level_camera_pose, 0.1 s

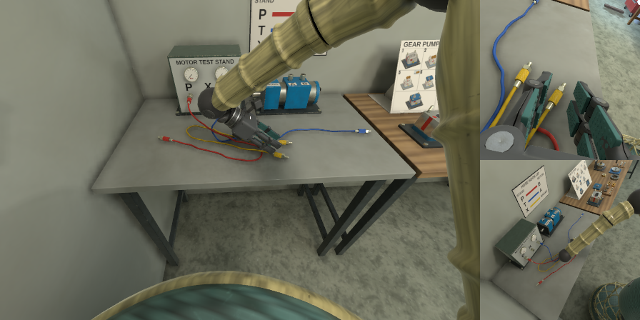R 107 406 503, 80 61 -1, -2 1 -100, 34. Camera 1321, 0 70 72, 100 0 0
R527601376580561499498501400034

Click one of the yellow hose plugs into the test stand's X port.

R529606377579561503503501400030
